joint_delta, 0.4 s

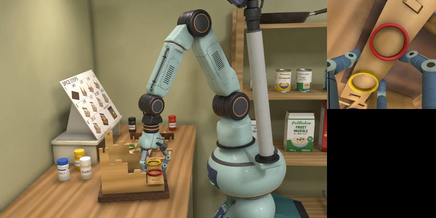R joints -23 14 129 -9 27 34, 333 139 916, 5 0 -100, 100 -6 5, 72, tips 0 -49 147, 35 21 147, -36 21 146. Torso joints 270. Base. Camera 428 1373 1445, -12 -97 -23, -99 13 -3

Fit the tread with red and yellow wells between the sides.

R501503501499496500510t500494500i505503500m495503500 B500500500
